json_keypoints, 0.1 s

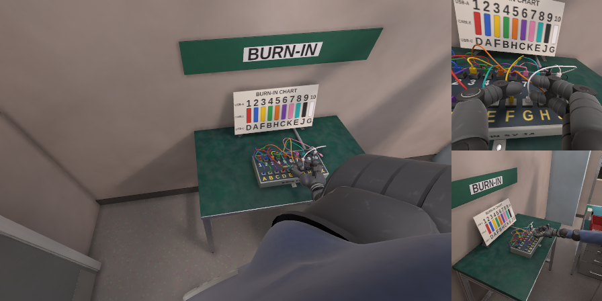R 400 -731 101, 79 -53 -31, -54 -84 7, 13, tips 0 -18 158, 15 17 160, -15 16 161. Base. Head -35 50. Camera 113 -52 954, 53 -36 -77, -57 -82 0
{"arm": {"points": [305.2, -667.0, 138.0, 408.8, -716.9, 99.9, 391.2, -744.5, 102.3], "thumb": [0.0, -18.4, 158.4], "index": [15.2, 17.3, 160.1], "middle": [-15.2, 16.4, 160.7]}, "base": [0.0, 0.0, 0.000], "head": [-0.610, 0.874]}

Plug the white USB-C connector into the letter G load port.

{"arm": {"points": [304.9, -666.8, 138.5, 408.5, -716.8, 100.5, 391.1, -744.1, 102.8], "thumb": [0.0, -18.1, 158.2], "index": [15.2, 17.4, 160.1], "middle": [-15.2, 17.3, 159.7]}, "base": [-0.1, 0.0, 0.000], "head": [-0.607, 0.873]}
